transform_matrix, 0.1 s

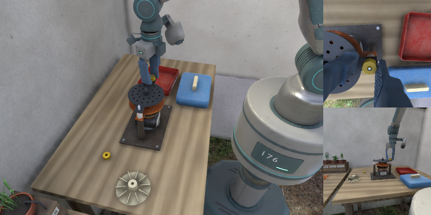R 180 -483 169, -4 1 -100, -100 1 4, 34. Base. Camera 711 -124 620, -61 -38 -69, -52 85 0
matrix: -0.013 -0.999 -0.042 0.180 -1.000 0.012 0.009 -0.483 -0.008 0.042 -0.999 0.169; gripper: 0.034
base: 0.000 0.000 0.000

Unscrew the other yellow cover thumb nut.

matrix: -0.363 -0.931 -0.038 0.180 -0.932 0.362 0.024 -0.478 -0.009 0.045 -0.999 0.169
